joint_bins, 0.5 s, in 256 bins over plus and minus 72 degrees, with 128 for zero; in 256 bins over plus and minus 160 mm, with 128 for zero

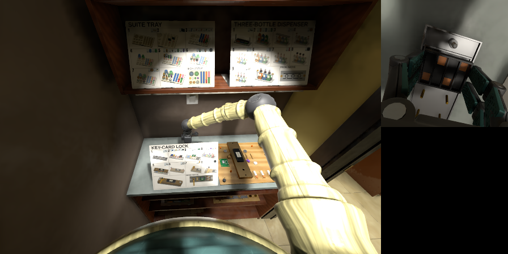R joints 95 14 48 78 -74 -52 -33, 822 -15 41, 0 0 -100, -100 0 0, 74. Torso joints 839. Base. Camera 135 -4 846, 76 -3 -65, -5 -100 0

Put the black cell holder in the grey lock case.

127 128 128 127 128 128 127 147 128 128 128 128
